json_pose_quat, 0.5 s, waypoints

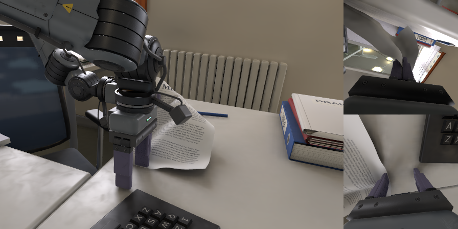R 474 -142 14, 0 -2 -100, -11 -99 2, 68. L 456 83 86, 100 -7 -1, 6 99 -14, 6. Base. Camera 608 -538 291, -16 92 -36, 98 20 7
{"right": {"position": [0.474, -0.142, 0.014], "rotation": [0.011, 0.998, -0.055, 0.001], "gripper": 0.068}, "left": {"position": [0.456, 0.083, 0.086], "rotation": [0.700, -0.025, 0.711, -0.070], "gripper": 0.006}, "base": [0.000, 0.000, 0.000]}

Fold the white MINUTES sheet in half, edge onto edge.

{"right": {"position": [0.472, -0.143, 0.011], "rotation": [0.018, 0.998, -0.055, 0.000]}, "left": {"position": [0.459, 0.113, 0.070], "rotation": [0.567, -0.366, 0.695, -0.247], "gripper": 0.000}}
